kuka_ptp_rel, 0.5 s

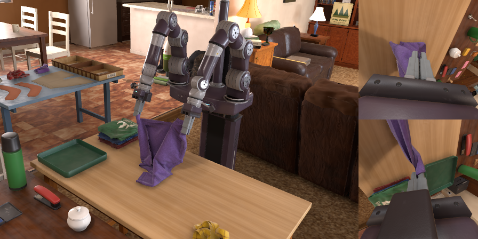R joints -8 9 29 113 -36 5 -48, 458 -143 1038, 40 1 -91, 91 1 41, 3. L joints -6 1 42 105 -21 8 -64, 458 157 1042, 41 0 -91, 91 0 41, 7. Torso joints 784. Base. Camera 1603 943 1711, -74 -53 -40, -60 80 5

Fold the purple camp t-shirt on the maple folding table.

R: PTP_REL {A1 -0.71, A2 -5.33, A3 8.41, A4 4.77, A5 -1.23, A6 -1.77, A7 1.99}
R: GRIP(3.6)
L: PTP_REL {A1 -1.25, A2 -3.94, A3 5.21, A4 6.45, A5 -1.62, A6 -0.91, A7 3.30}
L: GRIP(4.2)
